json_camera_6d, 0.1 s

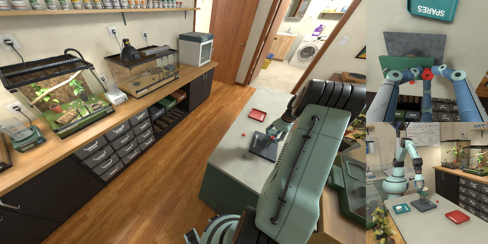R 557 94 755, 0 72 69, -87 34 -35, 19, tips 0 -17 146, 17 9 146, -15 9 145. Base. Camera 739, 0 -73 -69
{"arm": {"position": [0.557, 0.094, 0.755], "rotation": [0.490, 0.603, -0.630, -0.872, 0.341, -0.352], "gripper": 0.019, "thumb": [0.000, -0.017, 0.146], "index": [0.017, 0.009, 0.146], "middle": [-0.015, 0.009, 0.145]}, "base": [0.000, 0.000, 0.000]}

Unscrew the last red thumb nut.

{"arm": {"position": [0.557, 0.093, 0.755], "rotation": [0.571, 0.568, -0.593, -0.821, 0.397, -0.411], "gripper": 0.007, "thumb": [0.000, -0.018, 0.146], "index": [0.018, 0.009, 0.146], "middle": [-0.016, 0.010, 0.146]}, "base": [0.000, 0.000, 0.000]}
